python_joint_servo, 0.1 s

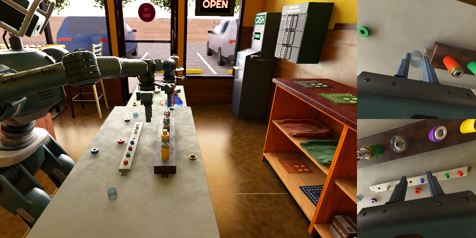R joints 106 7 -106 76 -72 81 -115, 493 13 141, 1 0 -100, 0 -100 0, 44. L joints 80 40 -73 67 79 -97 25, 576 307 98, 1 0 -100, -1 -100 0, 27. Torso joints 376. Base. Camera 591 -853 506, 3 92 -40, 100 -3 2
right.servo_j([1.845, 0.128, -1.842, 1.332, -1.260, 1.410, -2.002])
right.gripper.move(0.044)
left.servo_j([1.399, 0.704, -1.271, 1.173, 1.370, -1.684, 0.430])
left.gripper.move(0.027)
torso.move(0.376)
base.move(0.000, 0.000, 0.000)

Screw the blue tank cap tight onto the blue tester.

right.servo_j([1.866, 0.218, -1.865, 1.587, -1.285, 1.347, -1.850])
left.servo_j([1.436, 0.647, -1.261, 1.209, 1.383, -1.739, 0.521])
left.gripper.move(0.021)
